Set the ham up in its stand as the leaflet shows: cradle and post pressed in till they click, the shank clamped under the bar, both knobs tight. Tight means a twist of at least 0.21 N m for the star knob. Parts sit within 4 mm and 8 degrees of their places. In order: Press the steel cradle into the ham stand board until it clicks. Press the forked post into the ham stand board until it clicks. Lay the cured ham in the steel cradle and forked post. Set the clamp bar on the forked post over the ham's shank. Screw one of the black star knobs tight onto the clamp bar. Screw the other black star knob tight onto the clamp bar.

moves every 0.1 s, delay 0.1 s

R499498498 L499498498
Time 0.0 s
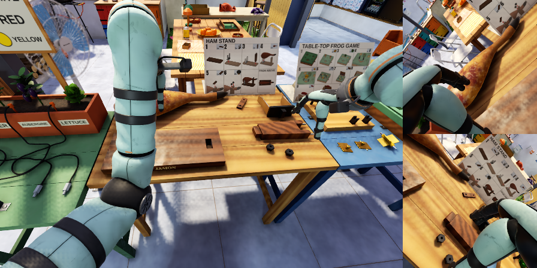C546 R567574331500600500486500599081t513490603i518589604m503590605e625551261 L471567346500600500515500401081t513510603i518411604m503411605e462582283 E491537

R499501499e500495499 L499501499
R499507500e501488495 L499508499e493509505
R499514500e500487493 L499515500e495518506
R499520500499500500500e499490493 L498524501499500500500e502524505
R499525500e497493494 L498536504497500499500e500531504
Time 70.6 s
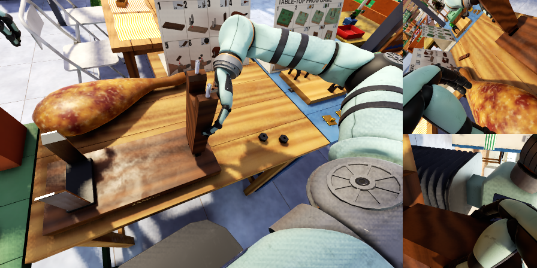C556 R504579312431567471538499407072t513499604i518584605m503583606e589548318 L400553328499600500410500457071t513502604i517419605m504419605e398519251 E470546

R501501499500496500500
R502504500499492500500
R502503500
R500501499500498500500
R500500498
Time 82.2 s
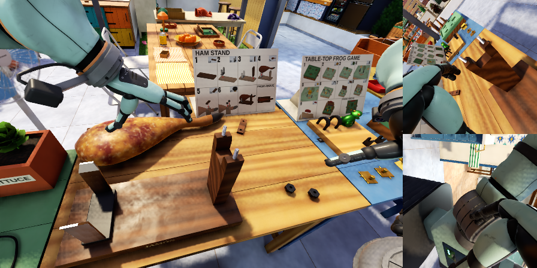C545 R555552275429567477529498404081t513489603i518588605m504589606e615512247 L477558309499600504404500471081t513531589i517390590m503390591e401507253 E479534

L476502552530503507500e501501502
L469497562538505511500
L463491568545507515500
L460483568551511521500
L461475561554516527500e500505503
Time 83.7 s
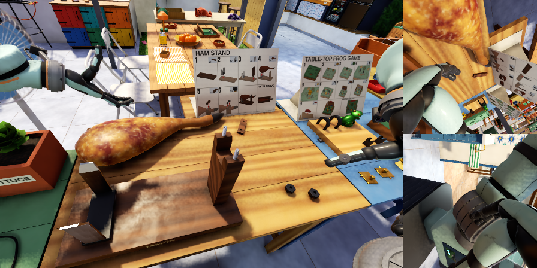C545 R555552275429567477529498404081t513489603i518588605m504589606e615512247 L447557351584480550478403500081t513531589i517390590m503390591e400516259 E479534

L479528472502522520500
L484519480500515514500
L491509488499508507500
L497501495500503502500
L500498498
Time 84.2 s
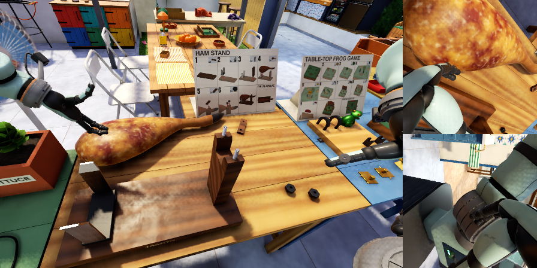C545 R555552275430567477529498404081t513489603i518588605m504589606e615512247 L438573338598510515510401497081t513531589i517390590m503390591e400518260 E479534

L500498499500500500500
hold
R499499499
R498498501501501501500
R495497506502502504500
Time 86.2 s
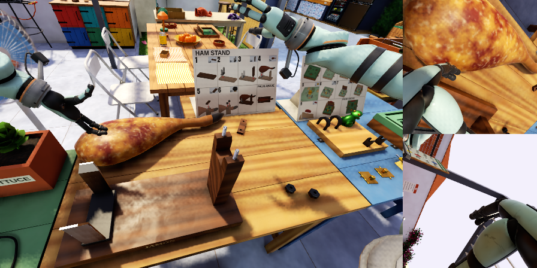C545 R525523376438511578437434459081t513489603i518588605m503589605e609535290 L438573337598510515511401497081t513531589i517390590m503390591e400517259 E479534

R497545570448526517500e470520534
R491556553448522514500e467518532
R486557536450518509500e465513529
R484546519455514502500e466502523
R484532505462510496500e468490517
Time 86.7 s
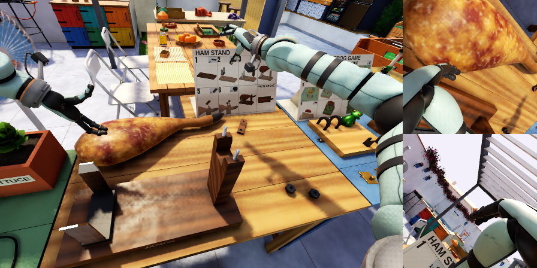C545 R522553406459570559458428556081t513489603i518588605m503589605e594543306 L438573337598510515511401497081t513531589i517390590m503390591e400517259 E479534

R485519494467507493500e468483515
R485510486471503492500e470480511
R486503481476500492500e472479509
R488497480480499493500e476481505
R491493481483499494500e478486505
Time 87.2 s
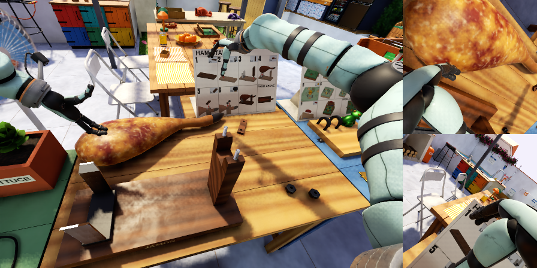C545 R515562400472595514457475587081t513489603i518588605m503589605e580534313 L438573337598510514510401497081t513531589i517390590m503390591e401517259 E479534

R493492483487499495500e483489503
R494493486491498496500e486492502
R497494491495498497500e489496503
R499496495e492499501
R500498497499500500500e494501502
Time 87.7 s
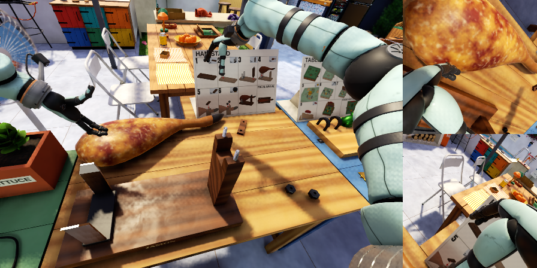C545 R512560393479598495454494588081t513489603i518588605m503589605e573528314 L438573337598510514510401497081t513531589i517390590m503390591e401517259 E479534

Re495501502
hold
hold
R500508498t500510502i500494501m500495500
R500521498t500515502i500488501m500489500
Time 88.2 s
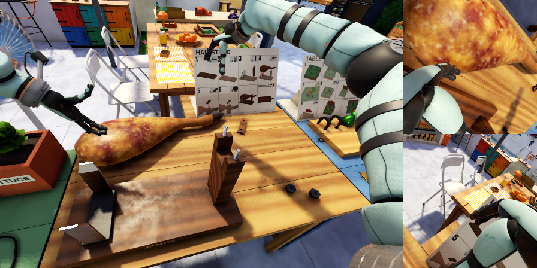C545 R512560393479598494454495589081t513490603i518588605m503589605e573527313 L438572337598510514510401497081t513531589i517390590m503390591e401517259 E479534

R500537498t500508501i500489500m500489500
R500551499t500504500m500490500
R500558499t500502499i500500499m500495500
R500559498i500499500e498526506
R500557498t499500500e495525505
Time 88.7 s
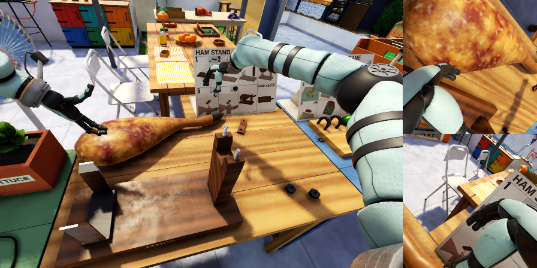C545 R512586393479598494454495589061t513502605i518576605m503575605e576536315 L438573337598510514510401497081t513531589i517390590m503390591e400517259 E479534

R500553497t500508500i500493500m500496499e493526506
R500542497t500502500i500499500m500499500
R500527498t500501500i500501500
R500511499
R500501498
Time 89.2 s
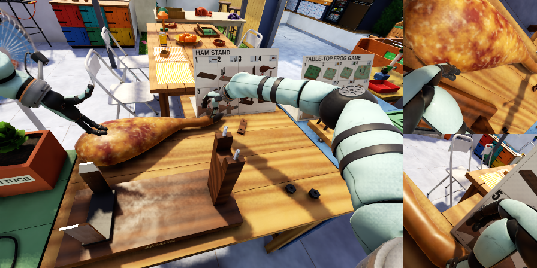C545 R512610392479598494454495589056t513505605i518574605m503574605e574548316 L438573337598510514510401497081t513531589i517390590m503390591e400517259 E479534

hold
hold
hold
hold
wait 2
R499497498
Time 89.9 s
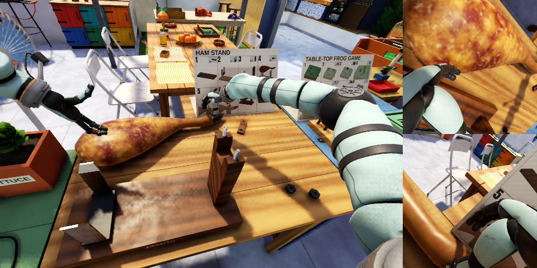C545 R512610392479598494454495589057t513504605i518574605m503574605e574548317 L438573337598510514510401497081t513531589i517390590m503390591e400517259 E479534

hold
hold
hold
R500507498
R501517498
R501523498
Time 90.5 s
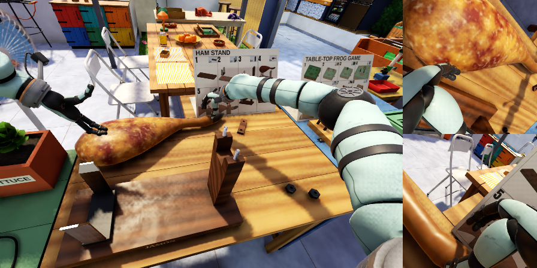C545 R512611392479598494454495589057t513504605i518574605m503574605e574549317 L438573337598510514510401497081t513531589i517390590m503390591e400517259 E479534

R501524498
R500521498
R500517498
R500513498
R500509498
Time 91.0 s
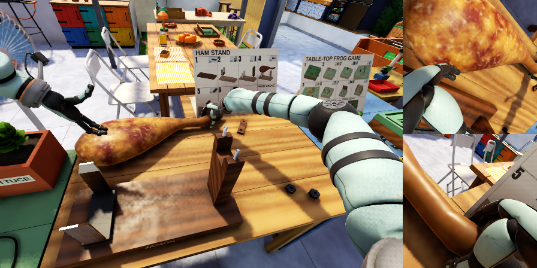C545 R512624392479598494454495589057t513504605i518574605m503574605e572557317 L438573337598510514510401497081t513531589i517390590m503390591e400517259 E479534

R500504498
hold
hold
Rt500505500i500496500m500495500
hold
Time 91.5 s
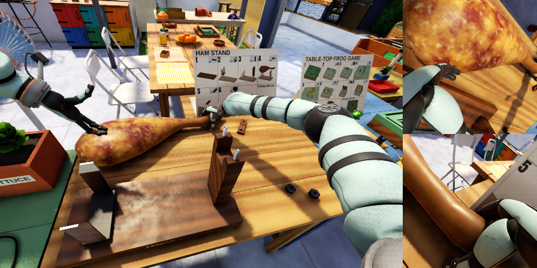C545 R512627392479598494454495589057t513504605i518574605m503574605e571559317 L438573337598510514510401497081t513531589i517390590m503390591e400517259 E479534

Ri500496500m500495500
Rt500505500i500496500m500495500
R500499499i500495500m500495500
Rt500504500i500495500m500495500
Rt500505500i500495500m500494500
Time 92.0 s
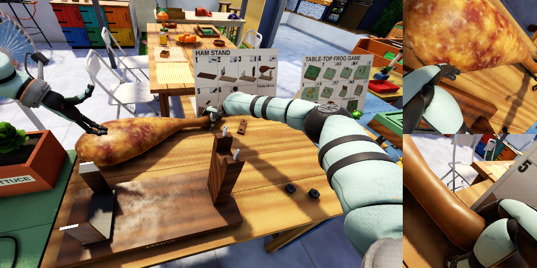C545 R512627393479598494454495589045t513509605i518567605m503566606e571559317 L438573337598510514510401497081t513531589i517390590m503390591e401517259 E479534

Ri500495500m500494500
Rt500505500i500495500m500494500
Rt500505500i500494500m500494500
Ri500494500m500494500
Rt500505500i500499500m500494500
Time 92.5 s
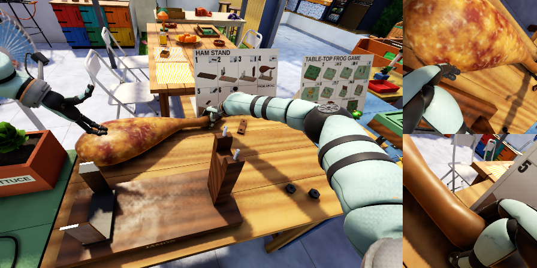C545 R512627393479598494454495589031t513515605i518560606m503558606e571559317 L438573337598510514510401497081t513531589i517390590m503390591e401517259 E479534

Rt499505500m500494500
Rt499505500m500494500
Rt499500500m500494500
Rt500499500m500494500
Rt501510498i500493499m500497499
Rt503529490i499482494m500492495
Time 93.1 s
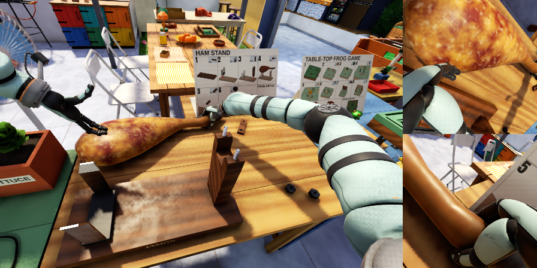C545 R512626393478598495454495589025t512518605i518560606m503551606e571559317 L438573337598510514510401497081t513531589i517390590m503390591e401517259 E479534

Rt505542479i499473488m501487492
Rt506542477i499473487m501485492
Rt505536481i499477490m501487494
Rt504525489i499483494m500493497
Rt503522491m499495498
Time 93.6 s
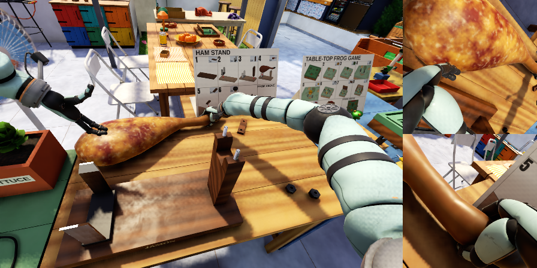C545 R512627392479598494454495589005t513530601i518552602m505545602e571559317 L438573337598510514510401497081t513531589i517390590m503390591e401517259 E479534

Rt504526487i498481493m499493497
Rm499494497
Rt503523491i498484495m500496499
R500496497t503527487i496480493m500494498 Lt500498503i500504503m500503503
R503495498t504531484i496477491m501493497 Lt500492507i500509507m500508507
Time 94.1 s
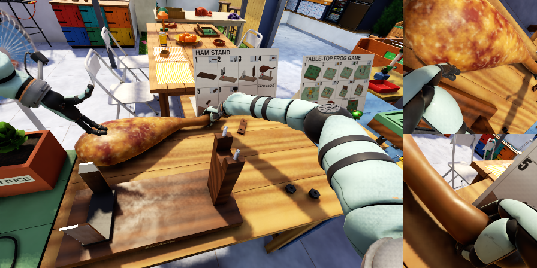C545 R512627392478597494454495589007t514529601i521553603m503545602e571559317 L438573337598510514510401497081t513531589i517390590m503390591e400517259 E479534

R509494501t505532482i498476489m501491495 L500500498t500488509i500512509m500512509
R519494505 L501508498t500491507i500504502m500503501
R528494507m500493496 L502519497t500488506i500508504m500505501
R534496509500501500500 L502531498t500504497i500503502m500503502
R534496510 L503539499501500500500t500504497
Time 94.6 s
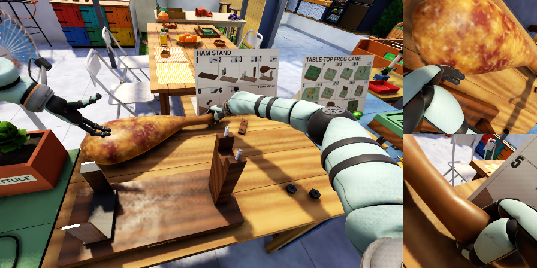C545 R519626394479598494453495588004t515531601i518552602m505543601e575560316 L439577337599510514510401497081t513519599i517400597m504398597e401519260 E479534

R534497509m499495498 L502541499t500503499
R533497508e501507499 L501539498m500501501
R533498508 L500539497t500497502
R530501510 L500540501t500497501i502487496m501497500
R523502509 L501535503t500499501i503482494m500499500
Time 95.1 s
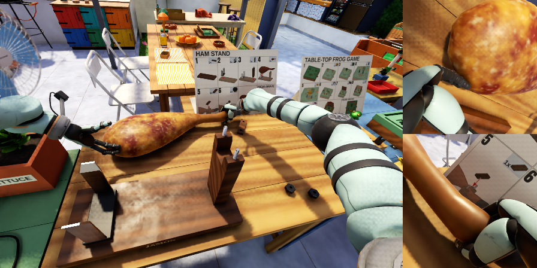C545 R534626400479598495454495589003t516531601i518552602m503542601e577564316 L438599337599509514510401496081t513520598i515417604m503403601e400532266 E479534

R517500504t501530483m501497499 L501526501i502493497
R511496499 L501515497i501499500
L502508495i500502501
L501503497
hold
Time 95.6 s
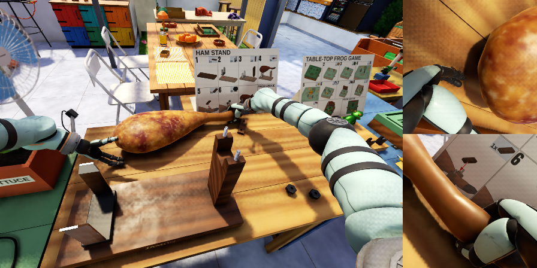C545 R540627401479598494454495589003t516531601i518551602m504542601e577566314 L439612337599509514510401496081t513519599i518401599m503402601e400541267 E479534

L500499499
hold
R503495498t500530484 L500497498
Re499501502 L500496498e498504500
R502494498e504502503 Le496504501
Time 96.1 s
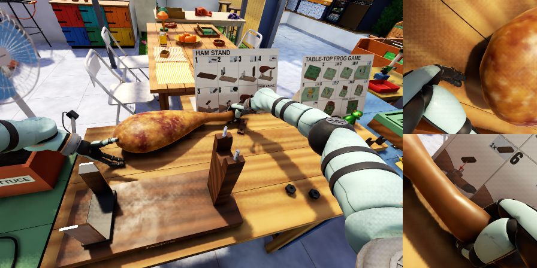C545 R540627401479598494455495589003t515531601i518551602m504542601e577566314 L439613337599509514510401496081t513519599i518403600m503402601e400542267 E479534

R502496498e507504503 Le496504502
Re507505503 L500498499e496504502
R502496498e505505503 L500498499e496504502
R501496498e502505503 L500498498500500500500e498505502
R501495497
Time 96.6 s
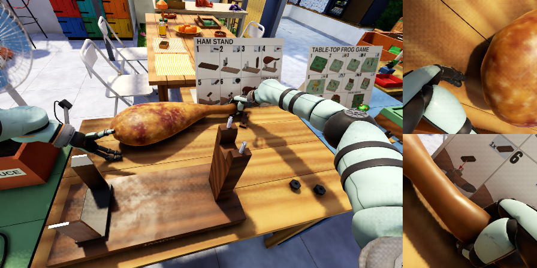C547 R542620397479598494455495589003t515531601i518551602m504542601e583559311 L440605333598510515510401496081t513519599i517403600m503402601e399534263 E479534

hold
hold
hold
hold
L501499502
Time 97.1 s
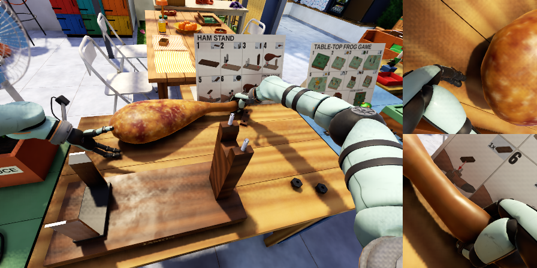C547 R543618396479598494455495589003t515531601i518551602m504542601e584558310 L440604333598510515510401496081t513519599i517403600m503402601e399533262 E479534

L502499507
L502499511501501500500
Rt500530484 L502500514
L503500515501500499500
L503500515501500499500
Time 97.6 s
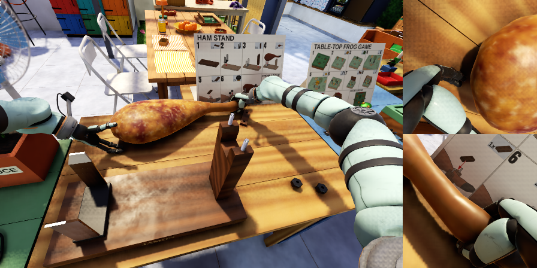C547 R543618396479597494455495589003t514531601i518551602m504542601e584558310 L441604338599510513510401496081t513519599i517403600m503402601e402537266 E479534

L503500516
L503500515501500500500
L502500512502500500500m501498499
L502500508
L501500503m501496498
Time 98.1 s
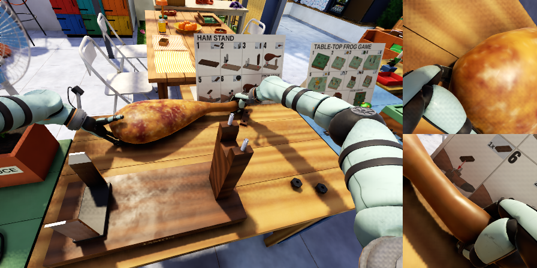C547 R543618397478597494455495589003t514531601i518551602m504542601e584558310 L443605347599509512510401494081t513519599i517403600m503405602e409547271 E479534

hold
L500499498i501501500m502494498
Lm502493498
Lt500494503i501502501m501498501
Lt500491504i500499500m501502502
Lm501503503
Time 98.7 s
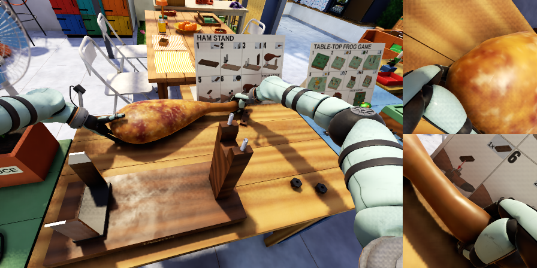C547 R543618397478597494456495589003t513531601i517551602m504542601e584558311 L443605349599509513510401494081t513518600i518403599m503405602e411548271 E479534

Lt500492503m500504503
Lm500505502
Lt501500500m500506501
Lt500492502i500507503m500504500
Lt500472504i500519506m500511501
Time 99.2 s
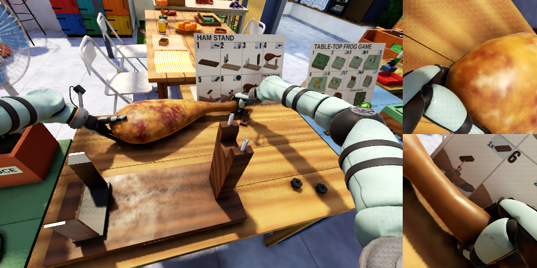C547 R543618396478597494456495589003t513531601i517551602m504542601e584558310 L443605348599509513510401494081t513511603i518402599m503410605e410548271 E479534

Lt501452500i499529506m500517501
Rt501529484i499477489m500497499 Lt502447497i500530504m500520501
hold
Li500529504
Lm502519500
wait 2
R497496497 L503498498
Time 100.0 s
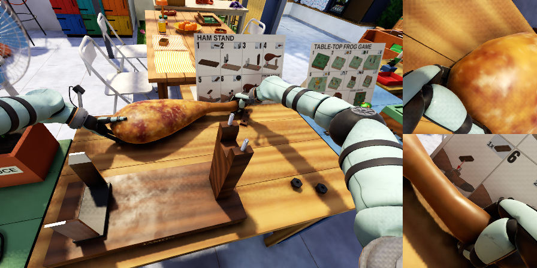C547 R543618397478597494456495590003t513531601i518551601m504543602e584558310 L443605348599508513509401494081t513506604i517407601m503412605e410549271 E479534

R496495497 L504497498
R496492497 L504494498
R496488496 L504489498
R497483496 L504484498
R497479496 L504479498
R497478494 L504477498
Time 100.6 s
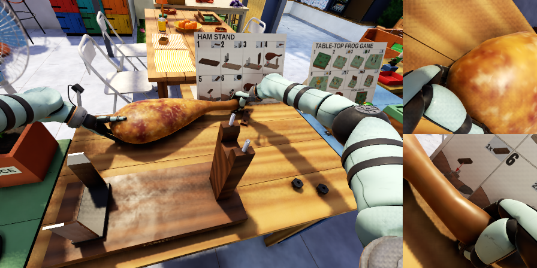C548 R543616395478597493456496590003t511531600i517551601m504543602e586556308 L443604347599508513508400495081t512503605i517404600m502408605e410546269 E479534

R497479493t507531482i499480492m500494496 L504477496
hold
hold
L505489498
hold
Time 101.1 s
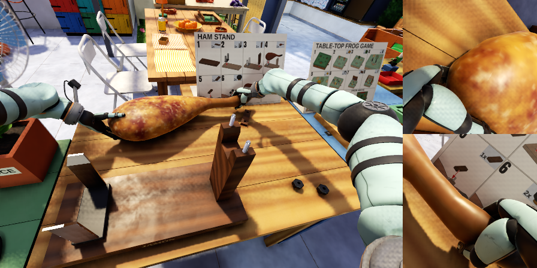C548 R543612395479597493456497590003t513531600i518551602m504542601e587554308 L443600346599506513507400496081t513501606i516403599m502407604e409543268 E479534

R497488495 L505487499
R497478494504498500500 L505479497505501503500
R497467494507499500500 L505472496508501503500
R497460493512499501500 L505470496511500504500
R497457493515499502500 L505472496515501505500t502455494m502523501
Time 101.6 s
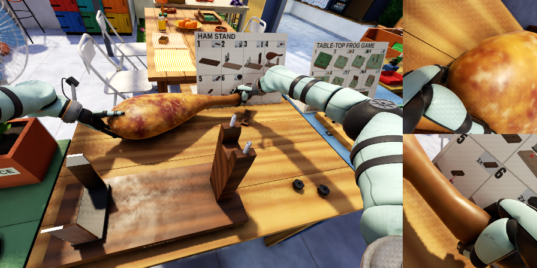C548 R544608395479598496456495590003t513531600i518551602m504542601e589551306 L443597346599505513506401492081t513500606i516402599m502407604e407540266 E479534

R497457494516499502500 L504474497517501505500
R497457494516499501500e510483491 L504475498517500504500
R496456492516499501500 L503475498516500504500
R496456490516499501500 L502474497516501505500
R496456487517499502500 L502473496517501505500
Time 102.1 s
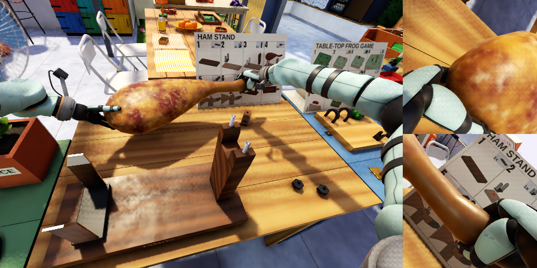C548 R544590395478595521457471586003t513531600i518551602m504542600e598541300 L443590346599504513508406468081t512500606i515402599m501406604e401532262 E479534

R497457485517499502500 L502473495517500505500
R496458483516499501500 L501468494517500505500
R495459482515500501500 L500468494517500505500e495488492
R494459480515500501500 L499471494518500504500e494492491
R494461479516499501500 L500473493518500504500e493496491
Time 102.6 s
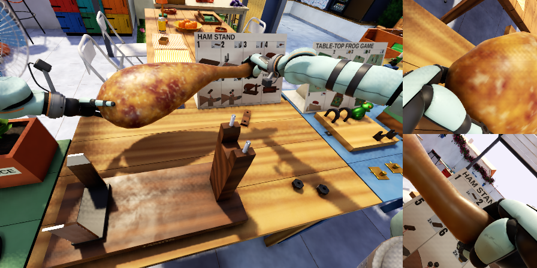C548 R543571392476585546459448575003t513531600i519551602m504542600e606535292 L442581344599504513511418445081t510500606i514402599m500406604e395527255 E479534

R495460478516499501500 L500472493518500504500e494495491
R495461477515499501500 L500472493517501504500e494500494
R495462476515500501500 L500471493517501504500e494502494
R495464475515500501500 L499471493518500504500e493500492
R495464475515500501500 L499470493518500503500t507455495i503534507
